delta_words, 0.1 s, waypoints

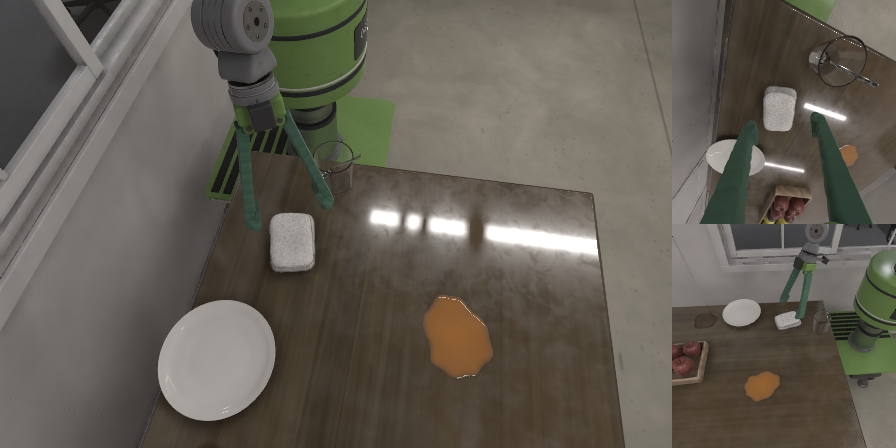R -113 631 393, 10 96 -28, 95 -1 31, 108. Camera 742, -4 87 49, 100 5 0

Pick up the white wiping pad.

R left 6 down 35 near 13 tipaway 1 cw 12 tipleft 1 open 4
